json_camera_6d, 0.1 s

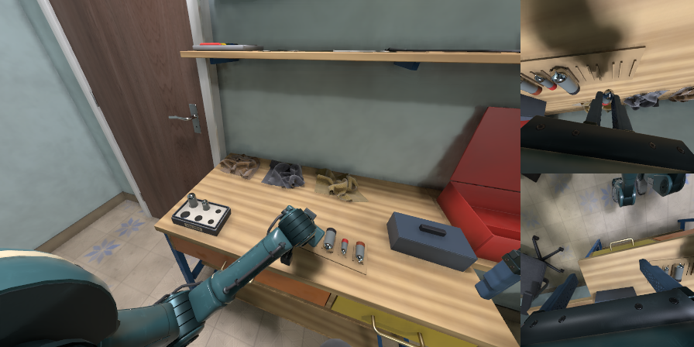R 411 193 272, 0 83 57, -94 -19 28, 110. L 136 157 572, 29 22 93, -74 -56 37, 17. Base. Head 20 34. Camera 1311, 0 -83 -56
{"right": {"position": [0.411, 0.193, 0.272], "rotation": [-0.343, 0.531, -0.775, -0.939, -0.194, 0.283], "gripper": 0.110}, "left": {"position": [0.136, 0.157, 0.572], "rotation": [-0.602, 0.799, -0.002, -0.743, -0.559, 0.368], "gripper": 0.017}, "base": [0.000, 0.000, 0.000], "head": [0.351, 0.600]}

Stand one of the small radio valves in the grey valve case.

{"right": {"position": [0.411, 0.193, 0.272], "rotation": [-0.344, 0.531, -0.775, -0.939, -0.194, 0.284], "gripper": 0.110}, "left": {"position": [0.118, 0.147, 0.573], "rotation": [-0.716, 0.695, 0.059, -0.635, -0.684, 0.359], "gripper": 0.014}, "base": [0.000, 0.000, 0.000], "head": [0.351, 0.600]}
